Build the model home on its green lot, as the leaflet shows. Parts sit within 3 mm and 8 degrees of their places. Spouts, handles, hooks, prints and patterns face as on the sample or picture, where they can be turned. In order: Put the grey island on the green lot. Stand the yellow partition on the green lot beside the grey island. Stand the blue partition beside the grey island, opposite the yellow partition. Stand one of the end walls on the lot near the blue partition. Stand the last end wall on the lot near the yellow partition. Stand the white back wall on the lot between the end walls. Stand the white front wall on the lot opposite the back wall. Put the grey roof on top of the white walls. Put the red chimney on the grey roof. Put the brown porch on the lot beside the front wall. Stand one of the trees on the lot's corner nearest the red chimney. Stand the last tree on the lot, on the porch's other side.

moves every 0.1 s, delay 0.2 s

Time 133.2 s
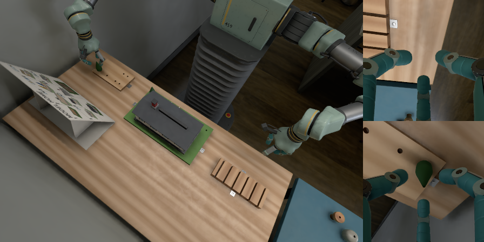C564 R412694418500600500415500552046t500469647i527515647m473516647e451612473 L611673302500600500494500600035t500526646i522487646m478487646e674600330

R501506502
R501515502500500501500
R501522502
R501528501
R501529501t500504500i496498500m504498500
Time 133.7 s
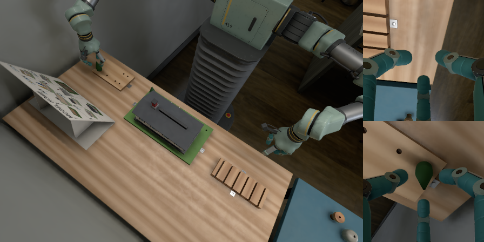C564 R412697419500600500415500552046t500469647i527515647m473516647e451613473 L611673302500600500494500600035t500526646i522487646m478487646e674600330

R501525500t500505500i496497500
R501518500t500505500i496497500m504497500
R501510500t500505500i495497500m504497500
R501505501t500505500i495498500m504497500
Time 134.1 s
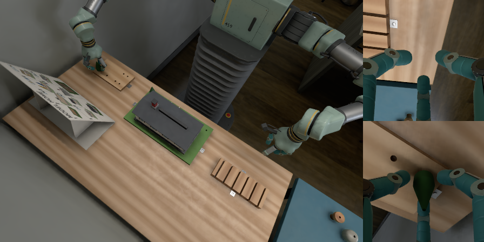C564 R412705419500600500415500552039t500473647i524514647m476514647e451617472 L610673302500600500494500600035t500526646i522487646m478487646e674600330

R501501501499500500500t500505500i495498500m505498500
Rt500505500i495497500m505498500
R501500501t500505500i495497500m505498500
Rt500505498i492495497m508495497
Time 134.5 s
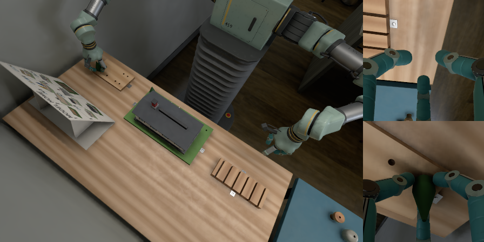C564 R412708419500600500415500552028t500479647i519511647m480511647e451619471 L611673302500600500494500600035t500526646i522487646m478487646e674600330

Rt500517491i477487486m523487486
R501499501t500528482i465480471m535480472
R501495501t500531479i462478466m538478467
R502490501t500530480i463479467m537479468
R503481500t500529481i463478468m537479469
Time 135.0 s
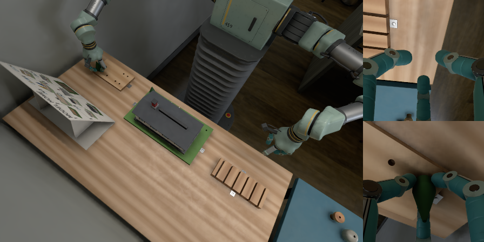C564 R412708419500600500415500552023t500482646i517510646m483510646e451619471 L611673302500600500494500600035t500526646i522487646m478487646e674600330

R507471498500499500500
R515459492500498500500
R525450487500496500500
R538447480500495500500
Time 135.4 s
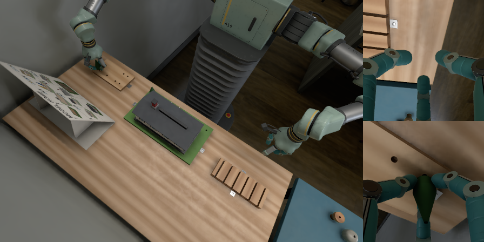C564 R413704419500600500415500552022t500482645i517510646m483510646e451617472 L610673302500600500494500600035t500526646i522487646m478487646e674600330

R547448475500494500500
R556454470501493500500
R561461466501492500500e501478483
R565472464501491500500e501482476
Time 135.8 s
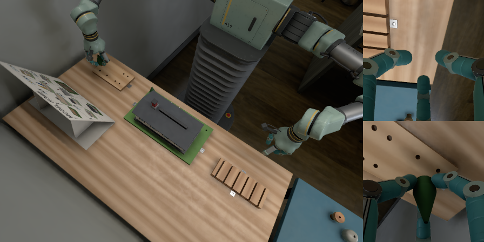C564 R422689413500600499412500548022t500482645i517510646m483510646e451610475 L611673302500600500494500600035t500526646i522487646m478487646e674600330

R568481463500490500500e501486471
R569489463500490499500e502490465
R570494462500490499500e503492460
R569497462500491499500
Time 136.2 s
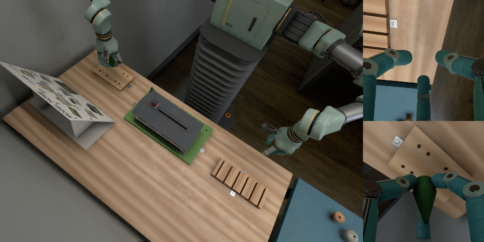C564 R441679403499600500408499540022t500482645i517510646m483510646e451603471 L611673302500600500494500600035t500526646i522487646m478487646e674599330

R570499462500491500500
R570499462499491500500
R570499462499490500500
R569499462499490499500
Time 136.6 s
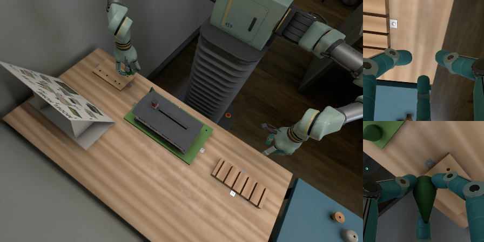C564 R462678391500600500405499531022t500483645i517510646m483510646e452601458 L611673302500600500494500600035t500526646i522487646m478487646e674600330

R569499462500490499500
R569499462500490499500
R569499462500490500500
R569499462500490500500
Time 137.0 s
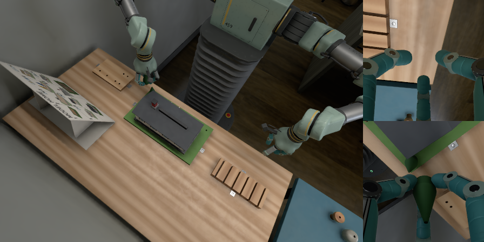C564 R483678379499600500402499521022t500483645i517510646m483510646e456601442 L611673302500600500494500600035t500526646i522487646m478487646e674600330

R569499462500491500500
R569499462500491499500
R569499462499491499500
R569499463499490499500
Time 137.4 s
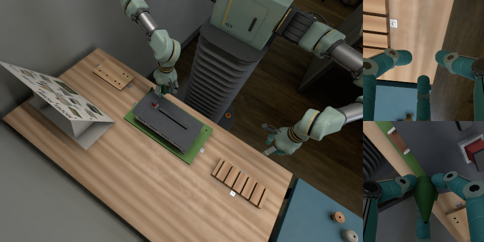C564 R504678367499600501401499510022t500482645i517510646m483510646e465601422 L611673302500600500494500600035t500526646i522487646m478487646e675600330

R569498463499490500500
R569498463499490500500
R568499463500491500500t500528483i463478467m537480469
R566501464500491500500
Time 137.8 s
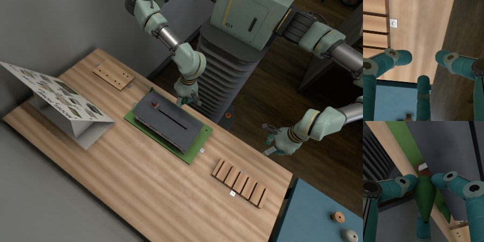C564 R525678355500600500400500500022t500483645i517510646m483510646e479601405 L611673302500600500494500600035t500526646i522487646m478487646e675600330

R562504466500491500500
R553512472499492499500
R542522478499494499500
R527537487
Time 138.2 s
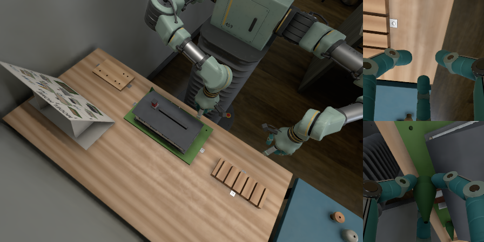C564 R545679343499600501400499491022t500482645i517510646m483510646e497603391 L611673302500600500494500600035t500526646i522487646m478487646e674600330

R514548493499498500500
R506552498
R502549500
R500538501
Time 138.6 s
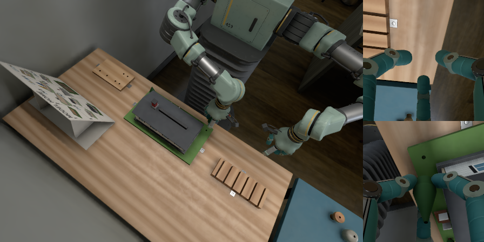C564 R556688337500600501401500485022t500482645i517510646m483510646e508610385 L611673302500600500494500600035t500526646i522487646m478487646e674599330

R500527502
R500515502
hold
hold
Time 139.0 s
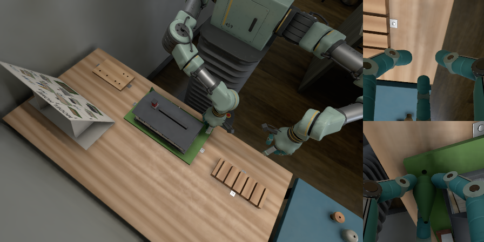C564 R557702337500600500401500485022t500482645i517510646m483510646e510619385 L611673302500600500494500600035t500526646i522487646m478487646e674600330

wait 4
R499498502
R498498503
hold
hold
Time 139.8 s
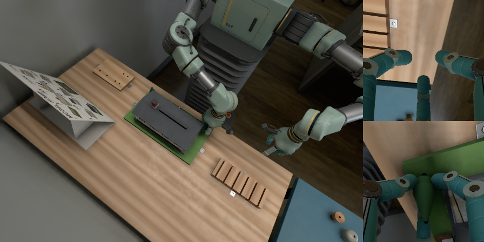C564 R557704337500600500401500485022t500482645i517510646m483510646e511621385 L611673302500600500494500600035t500526646i522487646m478487646e674600330

hold
hold
R500500501
R501502501499500501500
R501503501
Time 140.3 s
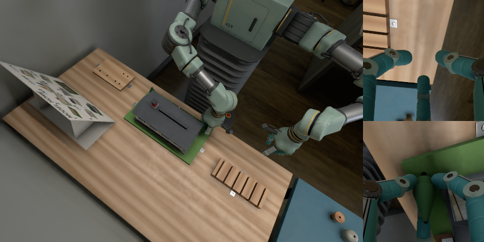C564 R556704337500600500401500485022t500482645i517510646m483510646e510620385 L611673302500600500494500600035t500526646i522487646m478487646e674600330

R500504502
R500504502
R500505502
R500506501
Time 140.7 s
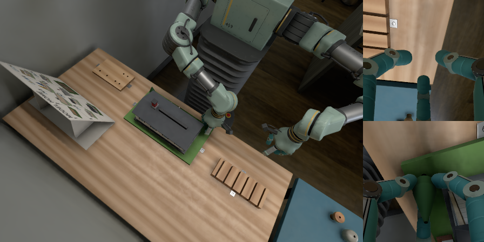C564 R557705337499600499401499485022t500482645i517510646m483510646e511621385 L611673302500600500494500600035t500526646i522487646m478487646e674600330

R500508501
R500510502
R500512502
R500512502
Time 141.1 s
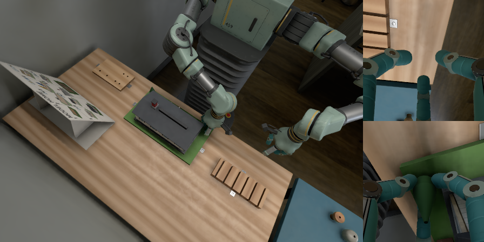C564 R557707337499600499401499485022t500483645i517510646m483510646e511622385 L611673302500600500494500600035t500526646i522487646m478487646e674599330

R499511502
R499512502
Rt500529481i464478469m536479470
hold
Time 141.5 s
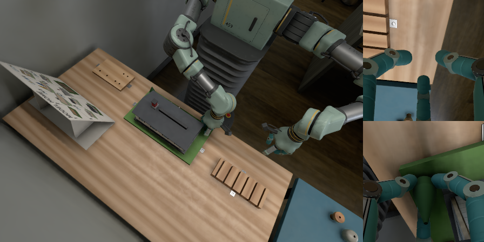C564 R557708337499600499401499485022t500483645i516510646m483510645e511624385 L611673303500600500494500600035t500526646i522487646m478487646e674599330

R499511502
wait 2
R499507502t500515492i479487488m521488488
R499503502t500500501i499500500m501500500
R499502502t500499500i501500500m499500500
R499501502t500498500i502501500m498501500
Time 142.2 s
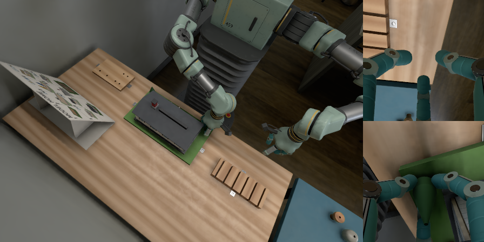C564 R557709337499600499401499485023t500482645i516511646m482511645e512624385 L611673302500600500494500600035t500526646i522487646m478487646e674600330

R499498502t500497499i502501500m498501500
R499495503t500492500i508504500m494504500
R500494502t500489501m493504501
R500494502t500492501m495503500
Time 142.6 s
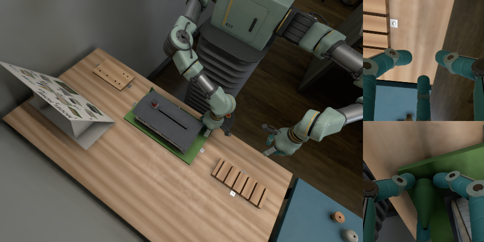C564 R557709337499600499401499485030t500479645i519512646m479512646e511624385 L611673302500600501494499600035t500526646i522487646m478487646e674600330

R500493501t500496501m498501501
R500490501
R500482502i501500501
R500474502
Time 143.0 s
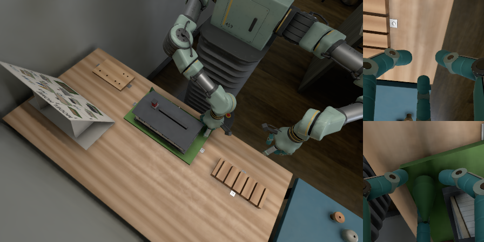C564 R557708337499600499401499485045t500470646i526516646m473515646e511623385 L611673302500600500494500600035t500526646i522487646m478487646e674599330

R500463502
R501454503
R504448508
R507446513501500499500e493468504
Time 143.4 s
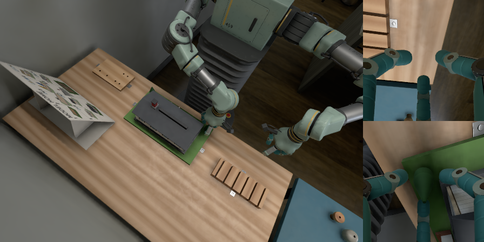C564 R557700337499600499401499485046t500469646i527516647m474515647e510619385 L611673302500600500494500600035t500526646i522487646m478487646e674600330

R510451517
R511458519
R509469516
R506478511500500499500
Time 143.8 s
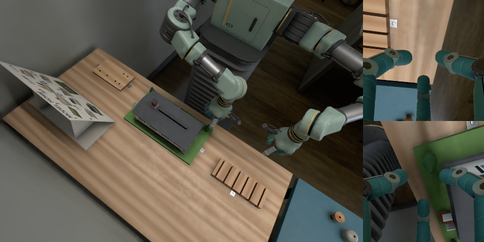C564 R559685340500600499401500485046t500469646i527516647m474515647e508608386 L611673302500600500494500600035t500526646i522487646m478487646e674599330

R503487506
hold
hold
hold
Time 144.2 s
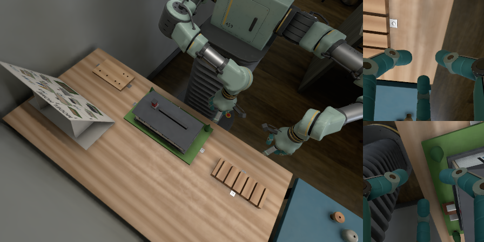C564 R561678343500600500401500485046t500469646i527516647m474515647e507603387 L611673302500600500494500600035t500526646i522487646m478487646e674599330

hold
hold
hold
hold
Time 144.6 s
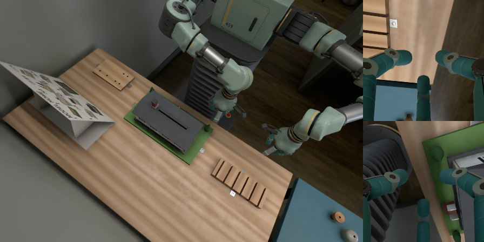C564 R561678343500600500401500485046t500469646i527516647m474515647e507603387 L611673302500600500494500600035t500526646i522487646m478487646e674599330

hold
hold
hold
hold
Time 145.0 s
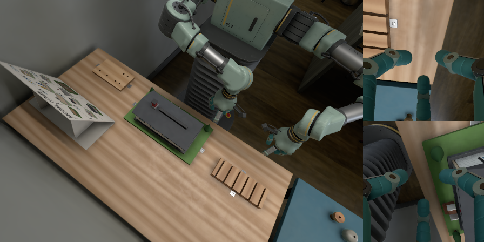C564 R561678343500600500401500485046t500469646i527516647m474515647e507603387 L611673302500600500494500600035t500526646i522487646m478487646e674599330

done
